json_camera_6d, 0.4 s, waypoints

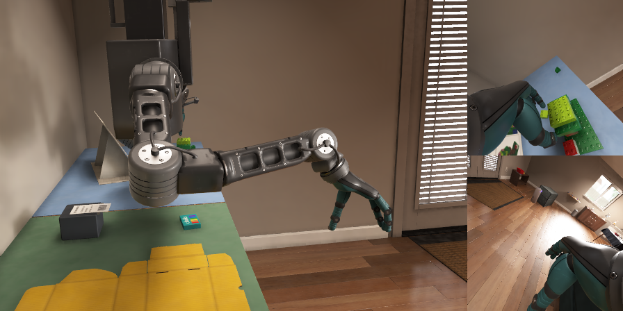R 287 160 1043, 3 97 23, 100 -4 4, 96, tips 15 -12 123, 21 106 124, 4 106 125, -13 107 122. L -259 -114 2156, -1 97 22, 25 22 -94, 36, tips 15 -12 124, 15 -83 125, 6 -43 74, -10 -41 66. Base. Camera 1334, -3 -97 -23
{"right": {"position": [0.287, 0.160, 1.043], "rotation": [-0.045, -0.233, 0.971, 0.999, -0.039, 0.037], "gripper": 0.096, "thumb": [0.015, -0.012, 0.123], "index": [0.021, 0.106, 0.124], "middle": [0.004, 0.106, 0.125], "ring": [-0.013, 0.107, 0.122]}, "left": {"position": [-0.259, -0.114, 2.156], "rotation": [0.969, -0.042, 0.243, 0.246, 0.219, -0.944], "gripper": 0.036, "thumb": [0.015, -0.012, 0.124], "index": [0.015, -0.083, 0.125], "middle": [0.006, -0.043, 0.074], "ring": [-0.010, -0.041, 0.066]}, "base": [0.000, 0.000, 0.000]}

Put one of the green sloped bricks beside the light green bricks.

{"right": {"position": [0.287, 0.160, 1.042], "rotation": [-0.045, -0.232, 0.972, 0.999, -0.039, 0.037], "gripper": 0.096, "thumb": [0.015, -0.012, 0.123], "index": [0.021, 0.106, 0.124], "middle": [0.004, 0.106, 0.125], "ring": [-0.013, 0.107, 0.122]}, "left": {"position": [-0.258, -0.101, 2.096], "rotation": [0.792, -0.048, 0.609, 0.606, 0.179, -0.775], "gripper": 0.013, "thumb": [0.017, -0.032, 0.122], "index": [0.017, -0.061, 0.123], "middle": [0.006, -0.043, 0.072], "ring": [-0.010, -0.041, 0.064]}, "base": [0.000, 0.000, 0.000]}
